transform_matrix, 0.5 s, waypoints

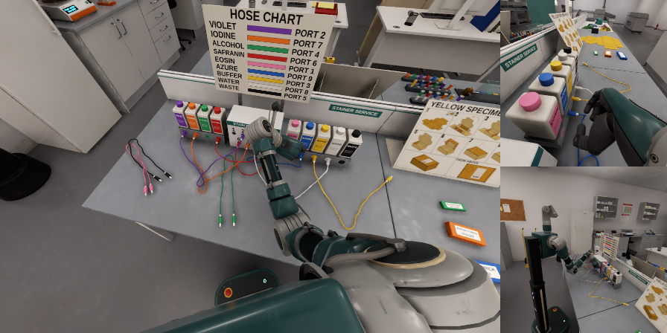R 533 -304 946, 41 -33 -85, -64 -77 0, 12, tips 18 28 106, 17 66 108, 7 43 74, -10 40 66, -21 39 60. Base. Head -15 56. Camera 123 -20 1514, 54 -14 -83, -26 -97 0
matrix: 0.656 -0.636 0.407 0.533 -0.543 -0.772 -0.331 -0.304 0.524 -0.003 -0.851 0.946; gripper: 0.012; thumb: 0.018 0.028 0.106; index: 0.017 0.066 0.108; middle: 0.007 0.043 0.074; ring: -0.010 0.040 0.066; little: -0.021 0.039 0.060
base: 0.000 0.000 0.000
head: -0.262 0.978

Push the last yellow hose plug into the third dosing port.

matrix: 0.566 -0.755 0.331 0.442 -0.662 -0.656 -0.363 -0.465 0.491 -0.013 -0.871 0.919; thumb: 0.018 0.027 0.107; index: 0.018 0.066 0.108
